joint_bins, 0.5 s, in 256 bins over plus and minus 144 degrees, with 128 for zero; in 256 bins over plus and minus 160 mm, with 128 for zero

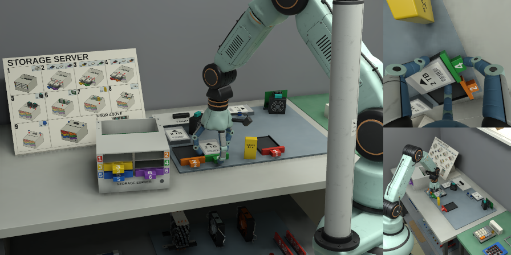R joints -10 33 105 -2 35 -91, 466 88 29, 0 0 -100, -22 98 0, 76, tips 0 -47 146, 37 22 146, -40 26 146. Torso joints 284. Base. Camera -618 955 763, 74 -53 -43, -57 -82 2

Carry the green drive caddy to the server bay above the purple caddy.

127 125 129 128 130 129 101 128 131 127 127 127 128 129 123 127 128 128 128 128
